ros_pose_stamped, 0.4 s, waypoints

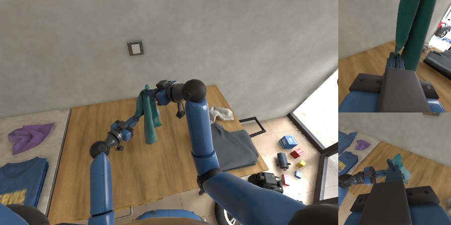R 557 72 1207, 51 67 -54, 79 -61 0, 3. L 550 166 1038, 85 -48 -21, -51 -86 -9, 6. Base. Head 0 52. Camera 106 0 1652, 62 0 -78, 0 -100 0
right_pose: {position: {x: 0.5565, y: 0.0717, z: 1.2071}, orientation: {x: -0.787, y: -0.390, z: -0.430, w: 0.210}}
right_gripper: {position: 0.0035}
left_pose: {position: {x: 0.5500, y: 0.1662, z: 1.0380}, orientation: {x: 0.743, y: -0.234, z: 0.613, w: 0.132}}
left_gripper: {position: 0.0057}
base: {forward: 0.0000, left: 0.0000, turn_left: 0.000}
head: {pan: -0.001, tilt: 0.902}

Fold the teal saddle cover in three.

right_pose: {position: {x: 0.5573, y: 0.0626, z: 1.1982}, orientation: {x: -0.781, y: -0.412, z: -0.418, w: 0.216}}
right_gripper: {position: 0.0051}
left_pose: {position: {x: 0.5400, y: 0.1825, z: 1.0483}, orientation: {x: 0.766, y: -0.288, z: 0.567, w: 0.099}}
left_gripper: {position: 0.0000}
head: {pan: -0.003, tilt: 0.903}
